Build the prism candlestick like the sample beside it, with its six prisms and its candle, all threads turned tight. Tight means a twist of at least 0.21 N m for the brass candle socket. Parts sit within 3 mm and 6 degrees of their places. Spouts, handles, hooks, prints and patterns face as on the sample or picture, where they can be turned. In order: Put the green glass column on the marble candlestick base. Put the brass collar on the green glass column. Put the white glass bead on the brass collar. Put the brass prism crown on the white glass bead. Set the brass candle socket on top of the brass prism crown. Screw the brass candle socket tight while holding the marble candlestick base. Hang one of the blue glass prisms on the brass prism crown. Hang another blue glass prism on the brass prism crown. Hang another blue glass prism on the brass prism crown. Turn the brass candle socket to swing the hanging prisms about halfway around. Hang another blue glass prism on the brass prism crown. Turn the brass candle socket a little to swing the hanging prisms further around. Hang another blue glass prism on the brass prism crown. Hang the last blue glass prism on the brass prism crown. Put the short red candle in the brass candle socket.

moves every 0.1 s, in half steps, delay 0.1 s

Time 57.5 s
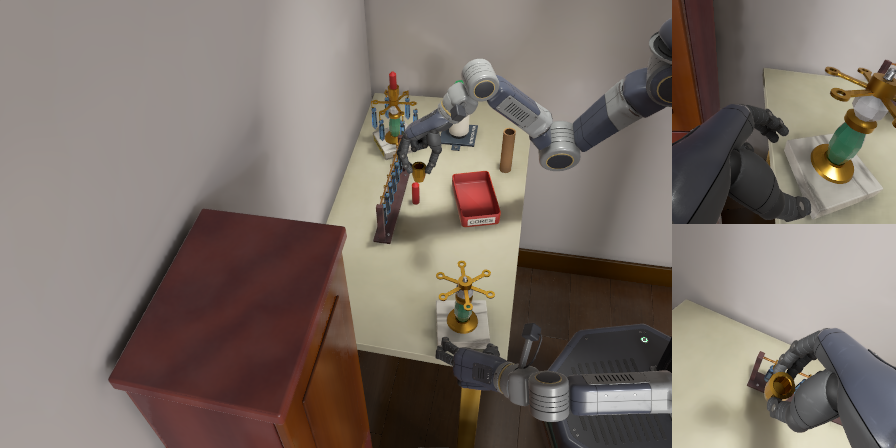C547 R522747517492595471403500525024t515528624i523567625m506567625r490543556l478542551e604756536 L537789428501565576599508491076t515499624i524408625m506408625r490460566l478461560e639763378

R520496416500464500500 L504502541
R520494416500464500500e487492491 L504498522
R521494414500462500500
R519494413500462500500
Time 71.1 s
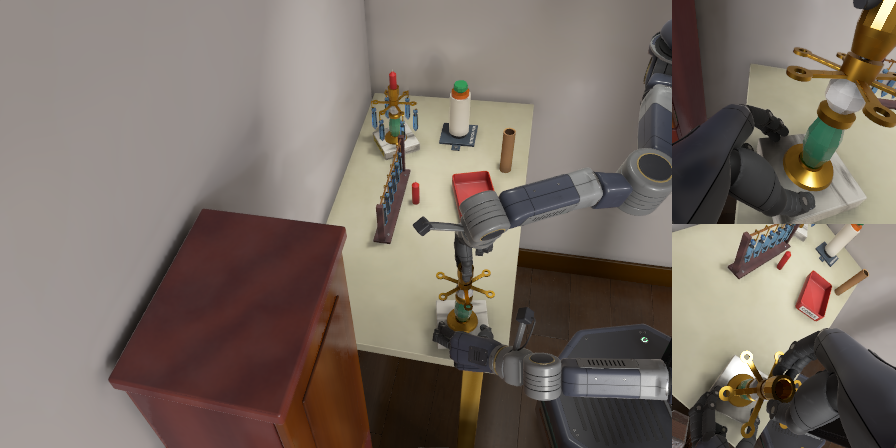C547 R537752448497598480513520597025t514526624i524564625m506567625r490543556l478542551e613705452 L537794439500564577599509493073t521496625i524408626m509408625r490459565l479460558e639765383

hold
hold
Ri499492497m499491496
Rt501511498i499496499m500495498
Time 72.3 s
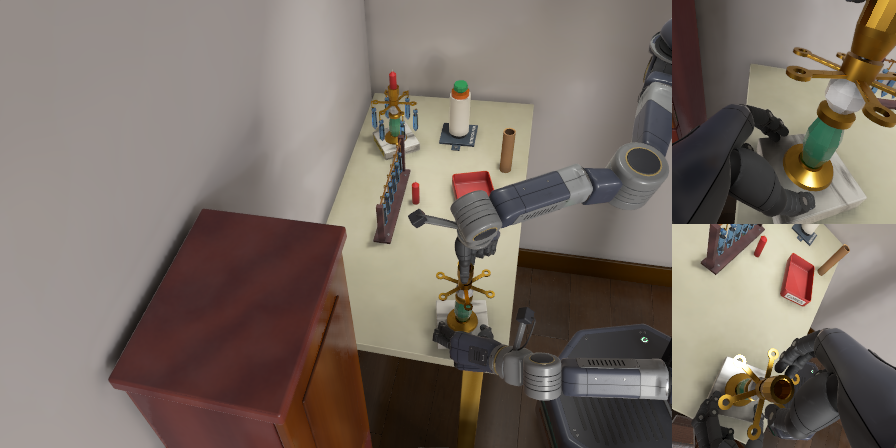C547 R538752448494598480525520595038t514519624i524572625m507573625r490542559l478541553e608703454 L537794439500564577599509493073t521496625i524408626m509408625r490459565l479460558e639765383

R500500502498460500500i500501500r500500503l500500503e526506484
R500500502500434500500t501501500r500500502l500500502
R498500502500410500500r500500502e559520474
R498498500500398500500l501500501
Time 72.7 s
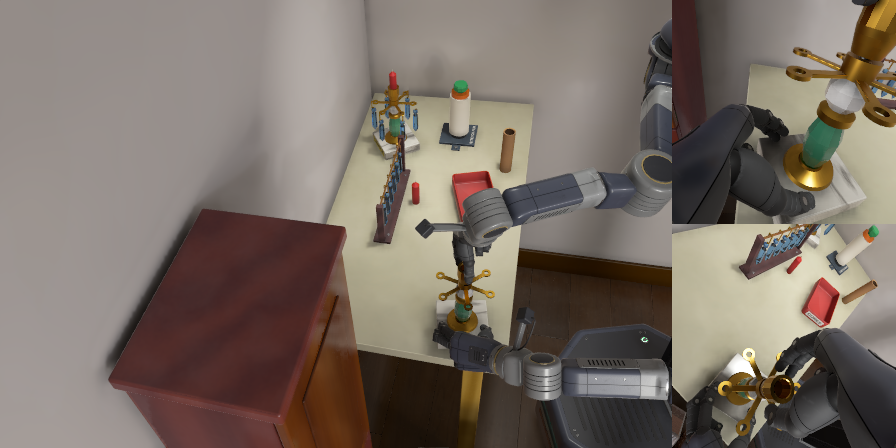C547 R538753448501598479497521598039t514520624i524573625m507573625r490541563l478540557e614705451 L537794439500564577599509493073t521496625i524408626m509408625r490459565l479460558e639766383

R498498500500394500500r500500502l501500501
R498500500500394502500r500499501e548510485
R498500500500394502500r500499501l500499501
R500500498502394500500
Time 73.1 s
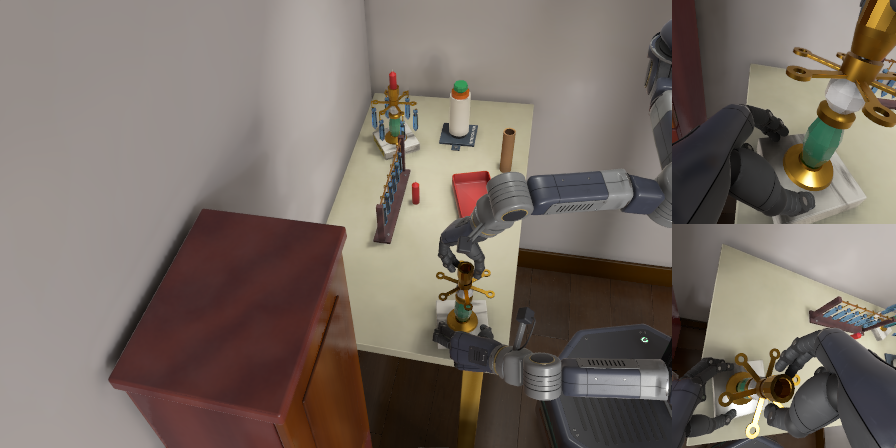C547 R537752448517598487422522558038t515520624i524573625m507573625r490541566l479540558e626708447 L537794439500564577599509493073t521496625i524408626m509408625r490459565l479460558e639766383

R500500498502394500500l500499501e504482496
R502500498500392500500 Lr500500499
R502498500500392502500e478472504
R502500500500394502500
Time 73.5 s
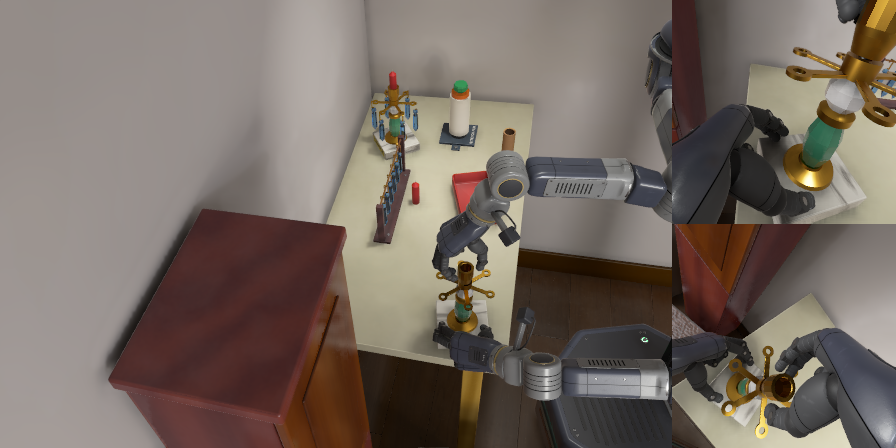C547 R537752448521598504404521482038t515520624i524573625m507573625r490540566l478539559e628705446 L537794439500564577599509493073t521496625i524408626m509408625r490459564l479460558e639766383

R502500498500394500500e456474514
R504500498500394500500
R504498500500394500500
R504498502500392500500e439490530
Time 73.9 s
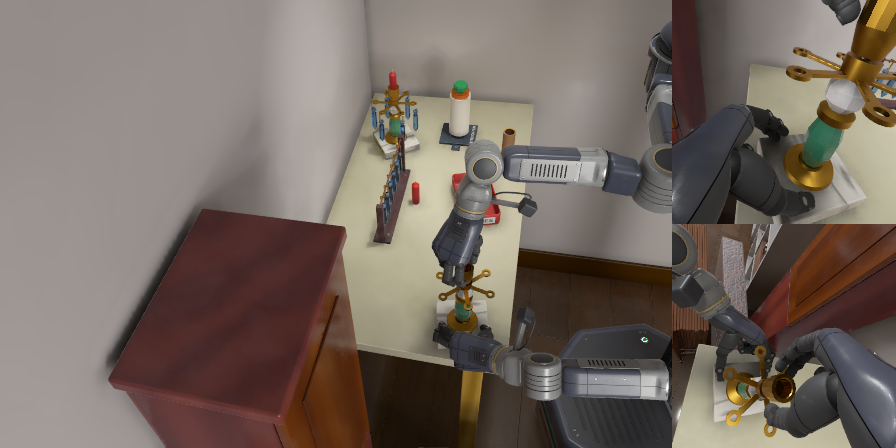C547 R538752448512598517447521418038t515520624i524573625m507573625r490540566l478539560e619700449 L537794439500564577599509493073t521496625i524408626m509408625r490459564l479460558e639766383

R504500502500394500500
R506500503500394500500e442496535
R506500505500394500500
R504498504498394500500
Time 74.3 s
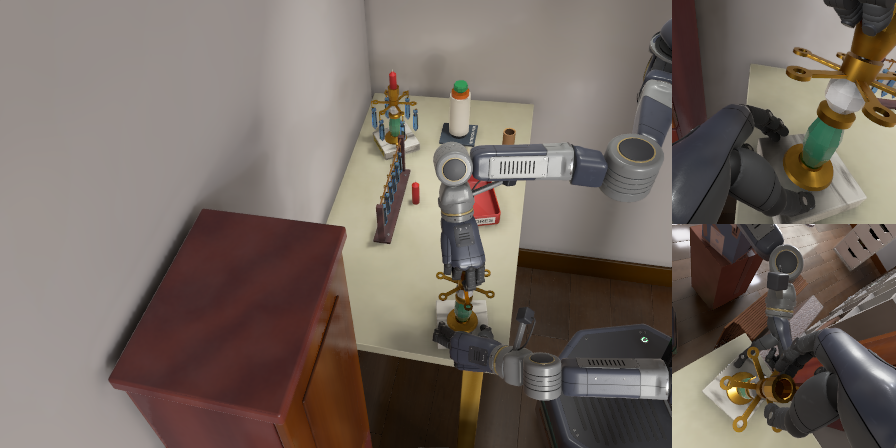C547 R538752448497598521514521403038t515520624i524573625m507573625r490540566l478539560e607699455 L537794439500564577599509493073t521496625i524408626m509408625r490459564l479460558e639765383

R504500504498396500500e454504538
R503500506500396500500
R503500506500394500500
R503502506500408500500
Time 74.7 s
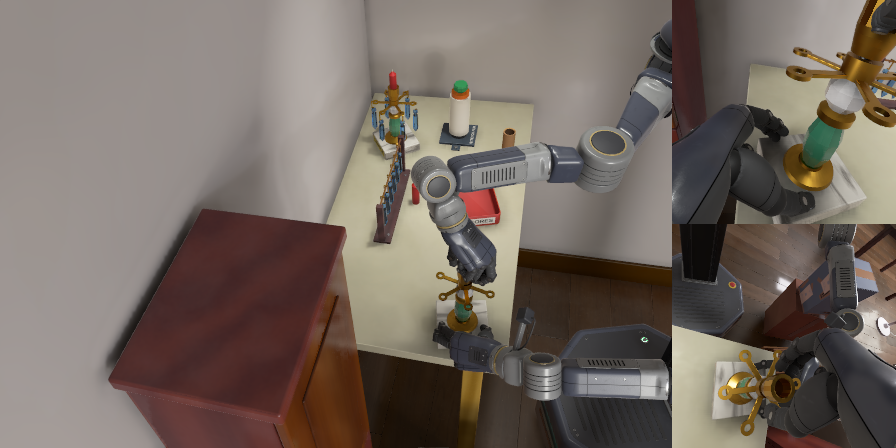C547 R538752448482598510586521453038t515520624i524573625m507573625r490540566l478539560e597700463 L537794439500564577599509493073t521496625i524408626m509408625r490459564l479460558e639766383

R502500504500432500500
R502500502500460500500 Lr500500501
R502500504498484500500
hold
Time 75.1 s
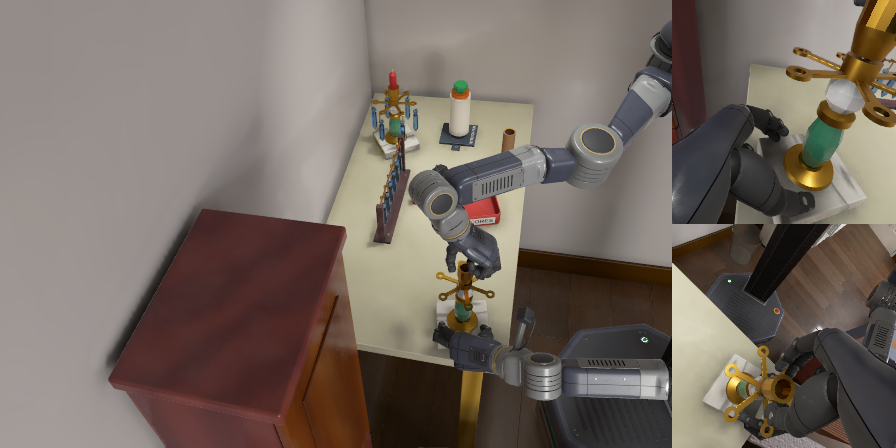C547 R538752448479598502598521494038t515520624i524573625m507573625r490540566l478539560e593701467 L537794439500564577599509493073t521496625i524408626m509408625r490459564l479460558e639766383

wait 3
Rt500504500i500496500m500495500
hold
Rt500504500i500496500m500495500
Rt500504500i500496500m500495500
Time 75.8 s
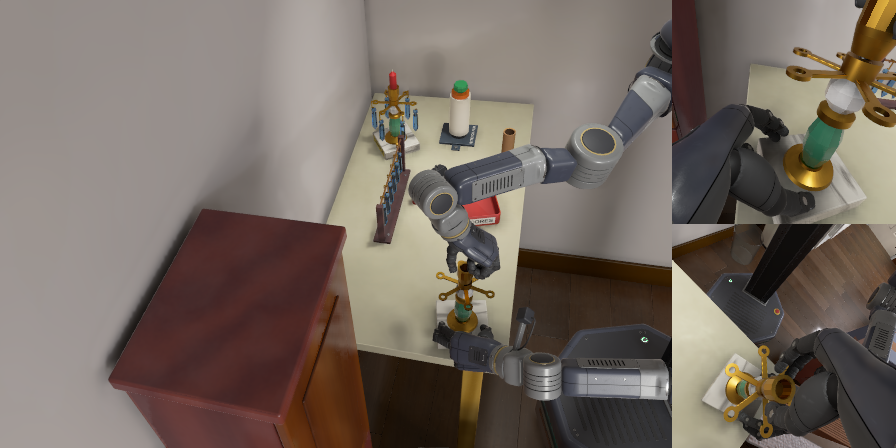C547 R538752448479598501598521495032t515523624i524570625m507569625r490540566l478539560e593701467 L537794439500564577599509493073t521496625i524408626m509408625r490459565l479460558e639766383

Ri500496500
Rt500499500i500496500m500501500
Rt501516496i499494498m499492497r500500499l500501499
Rt503532489i498487496m499485494r500500497l501500497
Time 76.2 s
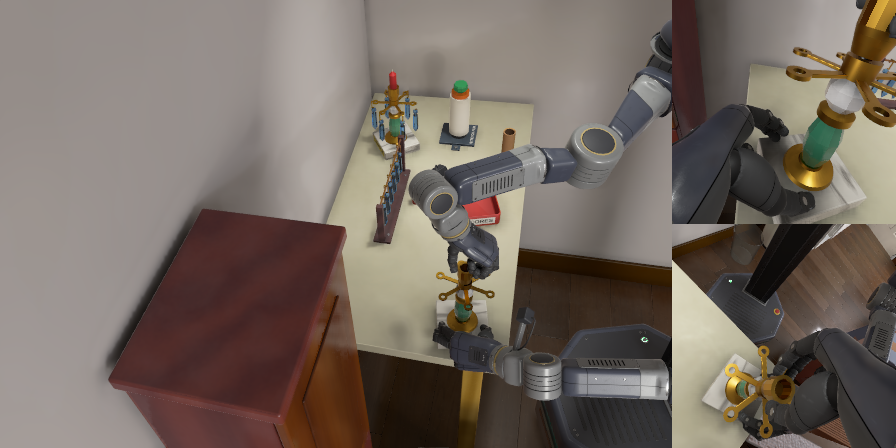C547 R538752448479598501598521495028t515524624i524566625m507568625r490540566l478539559e593701467 L537794439500564577599509493073t521496625i524408626m509408625r490459565l479460558e639766383

R502500502500506500500t503533487i498487495m499484493l501501497
R502498500500528500500t502525492i499491497m500487495r500500497e498494498
R502498498500552500500t502523492r500500497l501500498
R500498498500578500500t501521493i499492498m500488495r500500497l500500498
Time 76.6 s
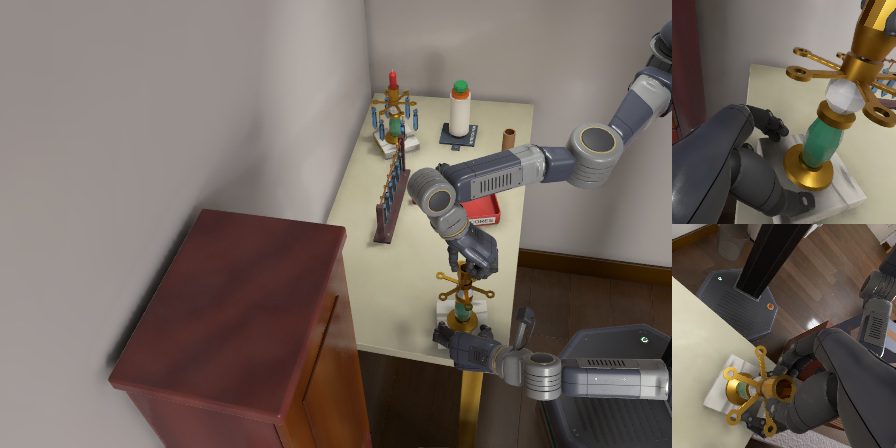C547 R538752448480598503597521485024t516527624i523565624m506567625r490540563l479540556e593700467 L537794439500564577599509493073t521496625i524408626m509408625r490459565l479460558e639766383

R500498498500598502500t501519494i499493498m499489496r500500497l500500498e527492471
R500498498500604502500t501517495i499494498m499489496r500500497l500500498
R498500498500604500500t501516495m500490496l500501498
R496500500500604500500t501515496i499495499r500501498l500501498e539496468
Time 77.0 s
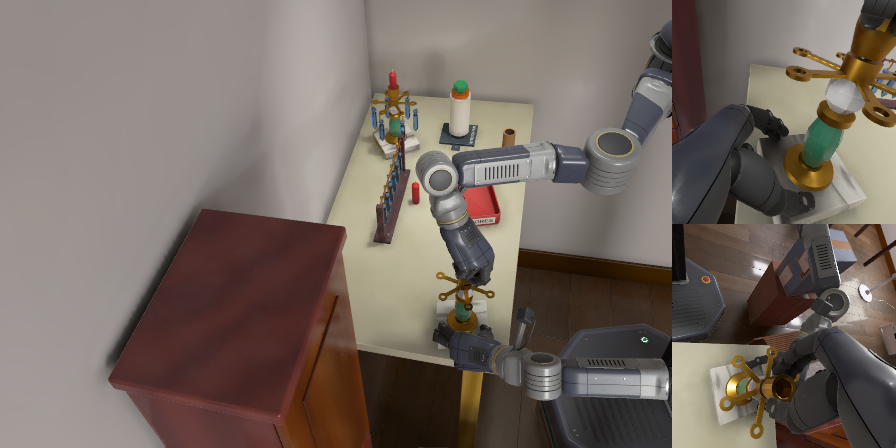C547 R538752448486598515565521427025t515527624i524565625m506567625r490540559l479540554e599699461 L537794439500564577599509493073t521496625i524408626m509408625r490459565l479460558e639766383

R496498500502606500500
R498498502502606500500t501518495i499493498m499489496r500501498l500501499e552496465
R498500504500604502500t501519494r499501499l500501499
R498500504500604500500t501520494i498491498m499487496
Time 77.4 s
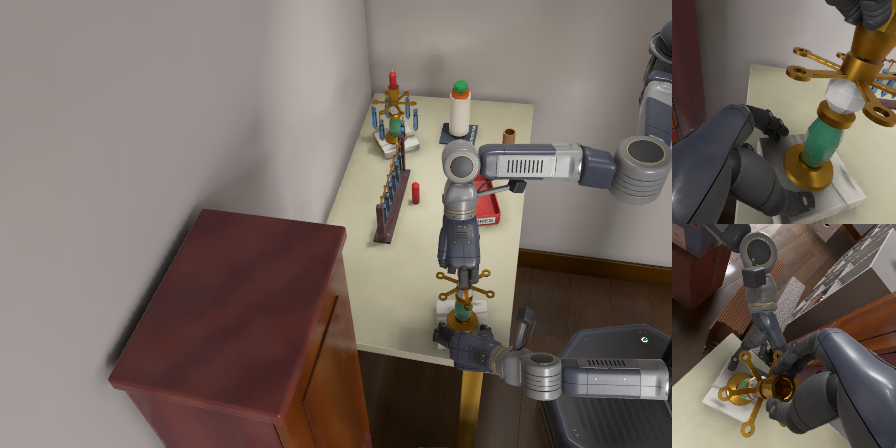C547 R538752448504598520481520404025t516526624i524565625m506567625r490541557l478541552e610699453 L537794439500564577599509493073t521496625i524408626m509408625r490459565l479460558e639766383

R497500506502604500500r500501499e553512475
R497500506502606500500 Lr500500499
R497500508502606500500e550520483
R499500508500606498500e541520488
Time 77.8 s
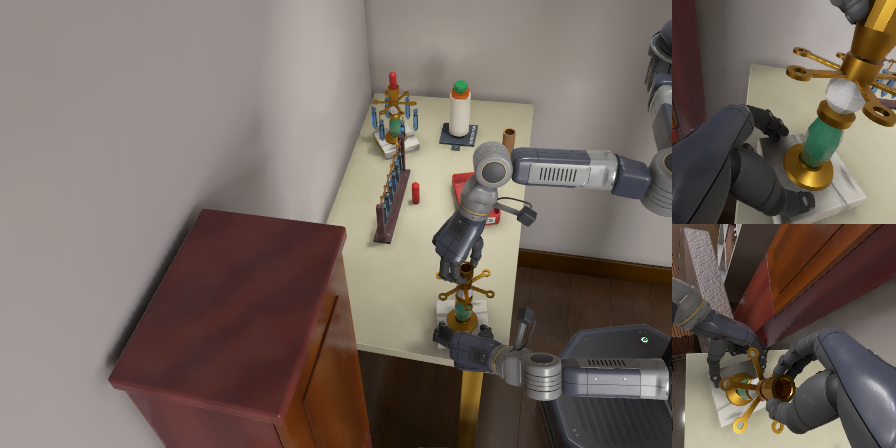C547 R537752447517598511417520447025t516527624i523565625m506567625r490542556l478542551e623701447 L537794439500564577599509493073t521496625i524408626m509408625r490459564l479460558e639765384

R499500508500606498500e525524494
R501500508500606498500e516524498
R503500508500606500500t500522494i499490497m500487495r499501500e500522502
R503500508500606498500t500523493m500486495e485516507
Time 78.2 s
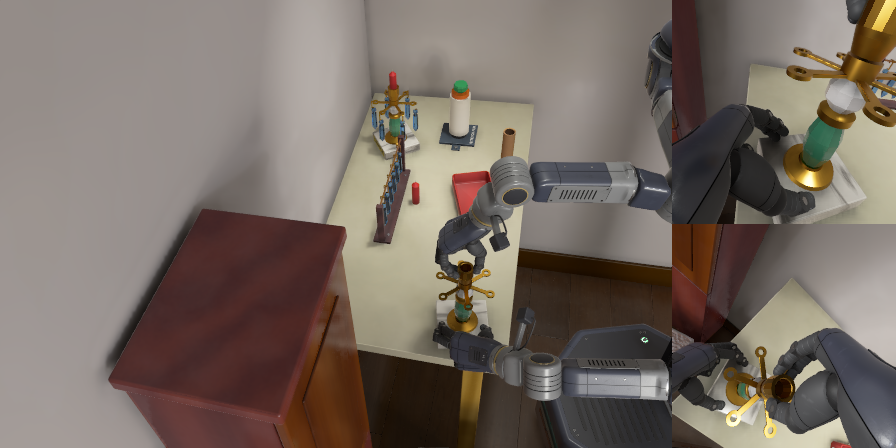C547 R537752448520598497403520514025t516527624i523565625m506567626r490542556l478542551e629706445 L537794439500564577599509493073t521496625i524408626m509408625r490459564l479460558e639766383

R503500508500606498500t500524492i499489496m500485494e471502509
R505500507500606498500t500523493i499490497m499486495e454498514
R506500505498606498500t499521494i498491498m499487495
R506500505498606500500e436476522
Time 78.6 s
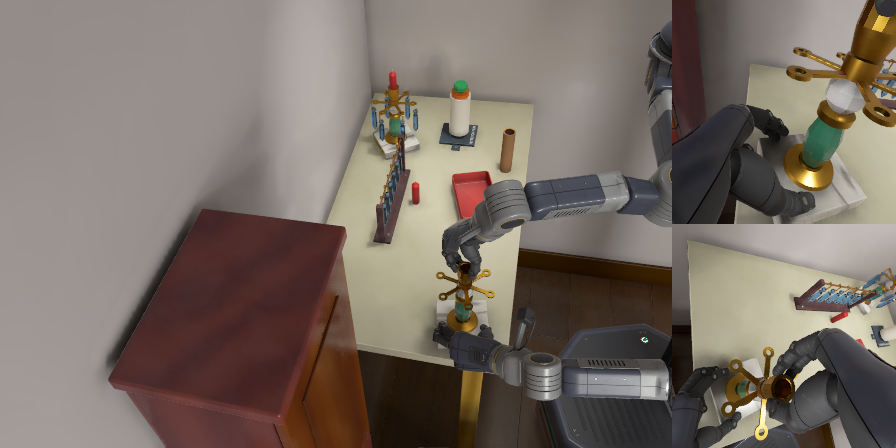C547 R537753448510598482452520585024t516527624i524565625m506567626r490543556l478542551e624708447 L537794439500564577599509493073t521496625i524408626m509408625r490459564l479460558e639766383

R508500505498602500500t500520494i499492498m500488495
R508500503498582498500t500519495i499494498m500489496
R506500503498556498500t500517495m500490496
R504500502498528500500i499495498
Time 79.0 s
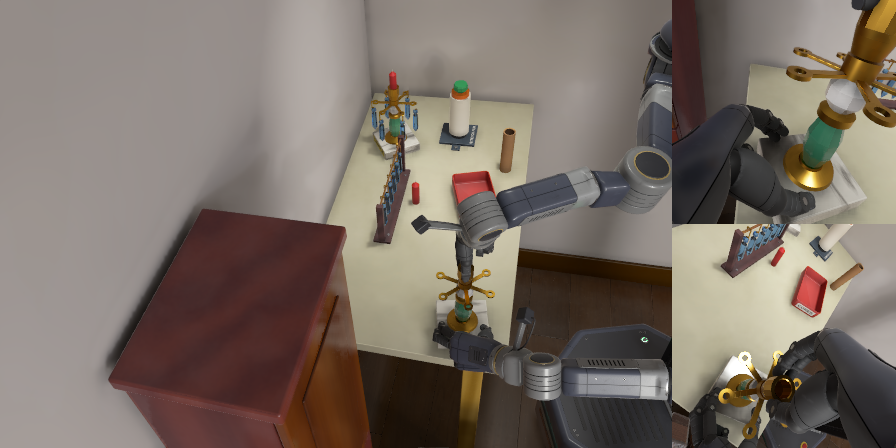C547 R537753448496598481516520597025t515526624i524564625m506566625r490543556l478542551e612704452 L537794439500564577599509493073t521496625i524408626m509409625r490459564l479460558e639766383

Rt500516496i499496499m500491497 Lr500500501
Rt500518495i499495499
Rt500521494i499494498m499490496
Rt500515496i499495498m499493497
Rt500504499i500499499m500498499
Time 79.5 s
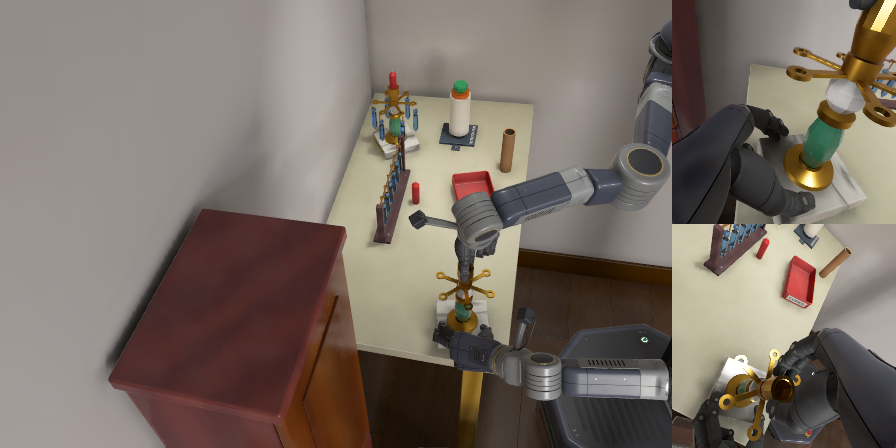C547 R537753449494598481524520595025t515525624i524564625m507566625r490543556l478542551e609703454 L537794439500564577599509493073t521496625i524408626m509408625r490459565l479460558e639766383

Rt500499500i500501500m501501500
R504498500498500500500t500498500i500503500m501503500
Rt500497500i500504500m500504500
Rt500496500i500505500m500505500
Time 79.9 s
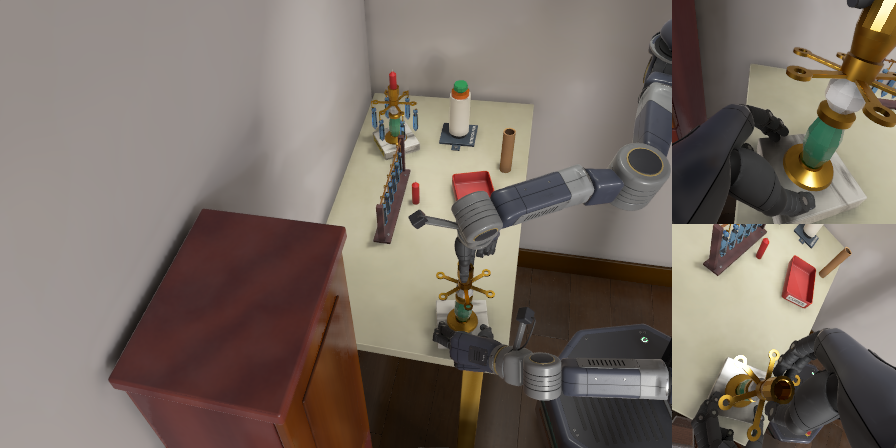C547 R538753449494598481524520595028t515523625i524565625m507567625r490543556l478542551e609703454 L537794439500564577599509493073t521496625i524408626m509408625r490459565l479460558e639766383

Ri500505501m499505500r500498504l500500503
Rt500499500i500504501r500499504l500499503 Lr500500499
R500500502498494500500r500499507l501498506
R500500502498472500500r500499505l500499503
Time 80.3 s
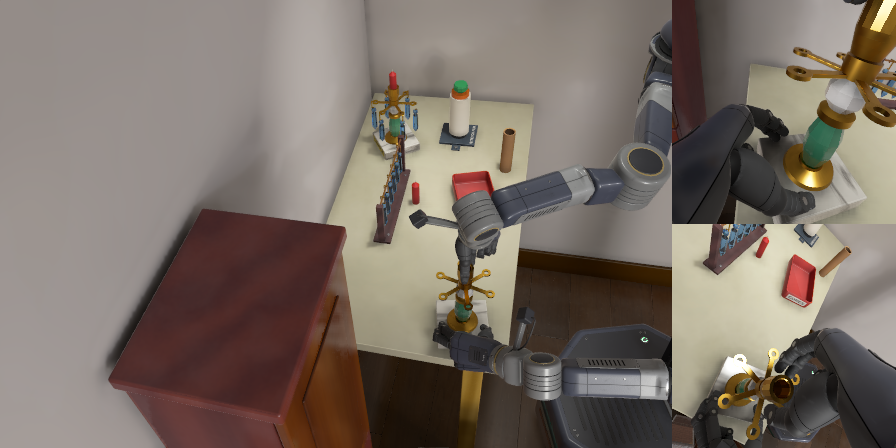C547 R538752448495598480524520595038t515519625i524572625m506573625r490541559l478541553e609703454 L537794439500564577599509493073t521496625i524408626m509408625r490459565l479460558e639766383

R498500502500448500500i500501500r500499505l500500503e534512483
R498500502500422500500r500500502l500500502
R498500502500402500500r500500502e559518474
R498500500500394500500
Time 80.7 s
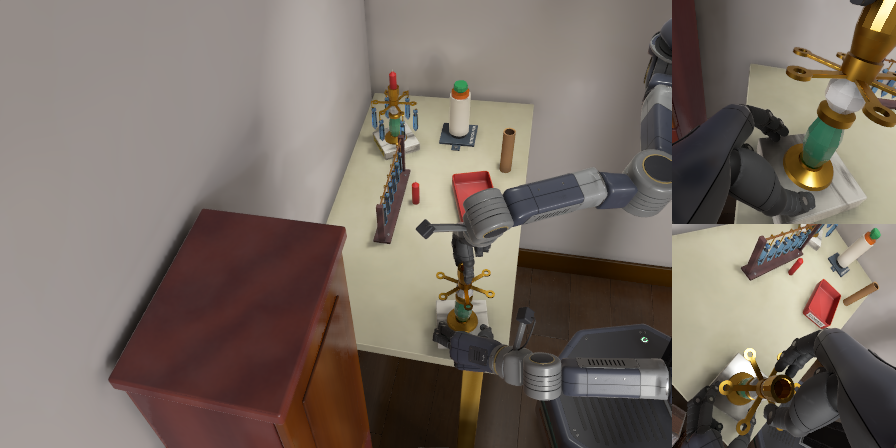C547 R537753448503598479487521597039t515520625i524573626m506574625r490540565l478540558e616706450 L537794439500564577599509493073t521496625i524408626m509408625r490459564l479460558e639765384

R498500500502394500500
R498498500502394500500l501499501e539502488
R500500500500394500500 Lt494501500
R500500498500394500500e517482494
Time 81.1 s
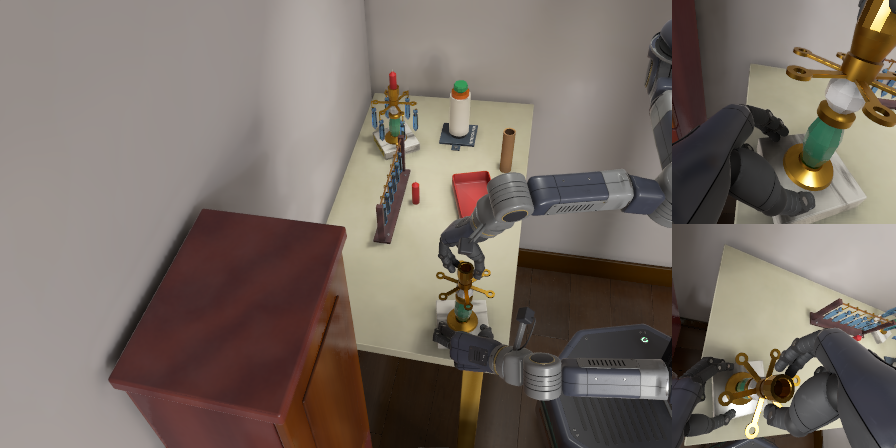C547 R537752448517598488421521557039t515520625i524573626m506574625r490540566l478540559e627708446 L537794439500564577599509493073t521496625i524408626m509408625r490459564l479460558e639766383

R500500498500394500500
R502500498500394500500 Lt494500499i500501500m497501500l500500499
R502500500500394502500e469472507 Lt494499500r500500499
R502500500500392502500 Li500502500m497502500r500500498l500500498
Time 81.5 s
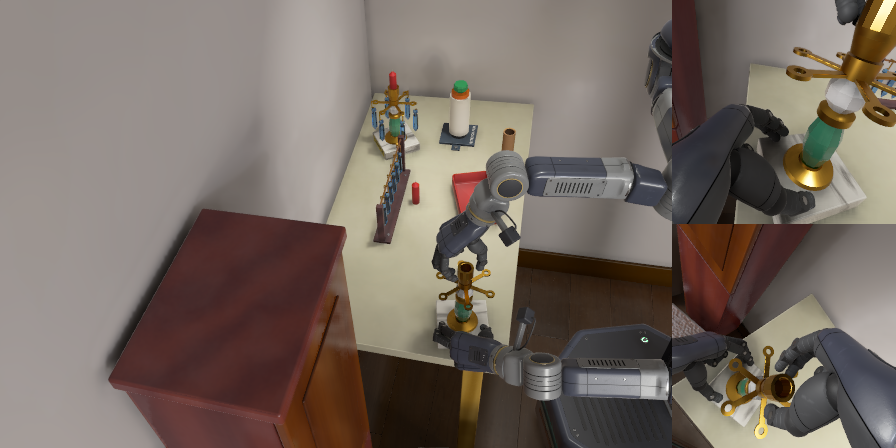C547 R537753448521598504404521481039t515520625i524573626m506574625r490540566l479539559e627704446 L537794439500564577599509493073t521496625i524408626m509408625r490459564l479460558e639766383

R504500500500392500500e452478517 Lt494499500i500501500m498501500
R504500500500394500500 Lt494500500
R504498500500394500500e441488526 Lt494501500i500499500
R504498500500394500500 Lr499500501l500500501
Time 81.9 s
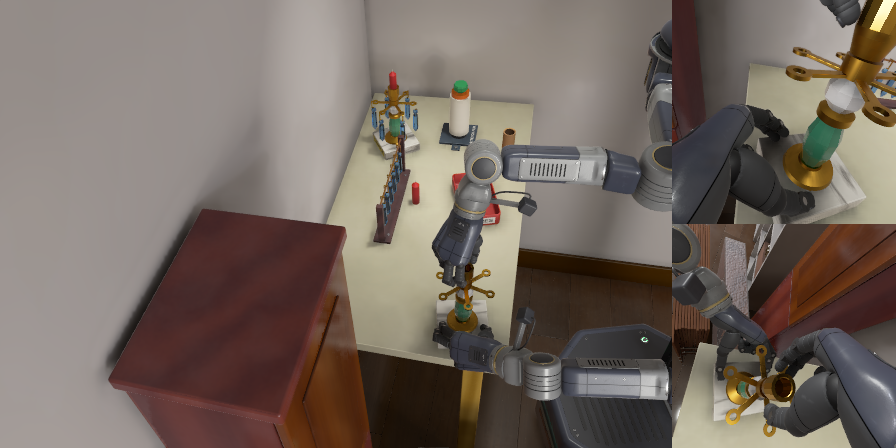C547 R538753448511598518448521417039t515520625i524573626m506574625r490540566l479539559e617699449 L537794440500564577599509493072t521496625i524410626m509408625r491459562l479460556e639766383

R504500502500394500500e443498533
R506502505500394500500
R506500505498394500500 Lm498500501r500500501
R504500504500394500500e452502537
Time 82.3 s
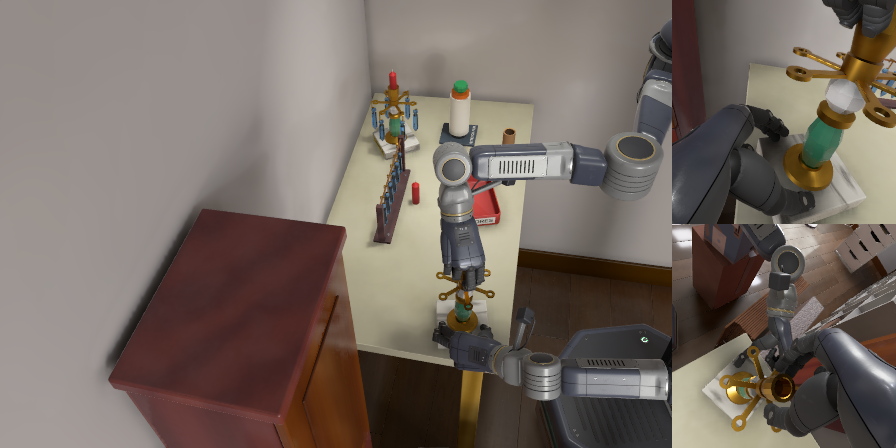C547 R538753448495598521525521406039t515520625i524573626m506574625r490540566l479539559e605698456 L537794439500564577599509493072t521496625i524409626m509408625r490460563l478460557e639765383

R504500504500394500500
R503498506498396500500 Lm498501500
R503500506500402500500 Lt494500499l501500500
R502500504500420500500 Lr500500499
